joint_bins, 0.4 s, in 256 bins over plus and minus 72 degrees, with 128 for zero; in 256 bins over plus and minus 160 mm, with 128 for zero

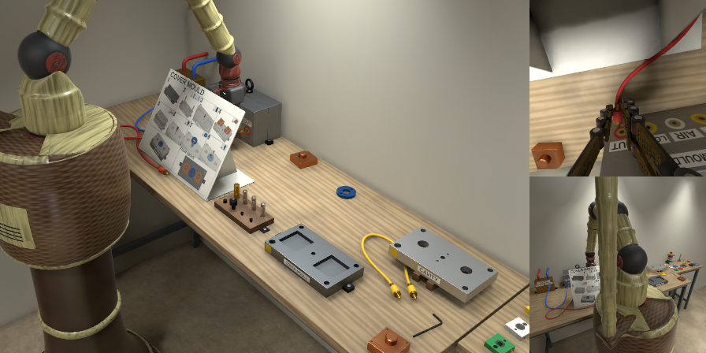R joints 19 39 35 76 -1 26 14, 634 -205 73, 6 -3 -100, 52 86 0, 18. Torso joints 415. Base. Camera -1005 -1161 1058, 76 39 -53, 47 -88 2

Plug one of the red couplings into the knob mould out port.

129 128 128 128 129 127 114 0 128 128 128 128
